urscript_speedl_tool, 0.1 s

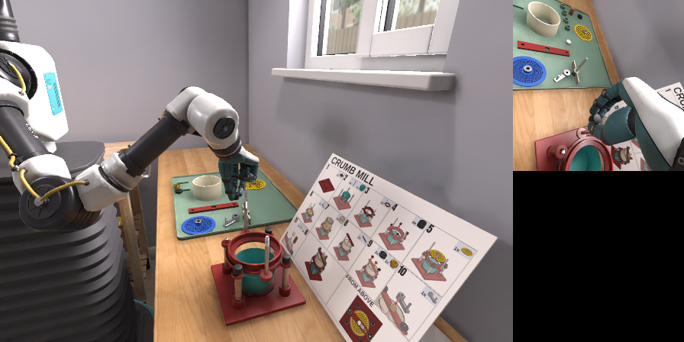R -51 286 597, 1 100 0, 36 0 93, 11, tips 16 34 124, 24 58 125, 6 60 125, -10 42 56, -22 42 51. Base. Camera 490, 0 36 93, 100 -1 0

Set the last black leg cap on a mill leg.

speedl(in_tool([0.021, -0.132, 0.056, 0.00, 0.05, -0.44]), a=5)
rq_move(255)
set_thumb([0.000, 0.000, 0.000])
set_index([0.000, 0.000, 0.000])
set_middle([0.000, 0.000, 0.000])
set_ring([0.000, 0.000, 0.000])
set_little([0.000, 0.000, 0.000])
set_base([0.000, 0.000, 0.00])
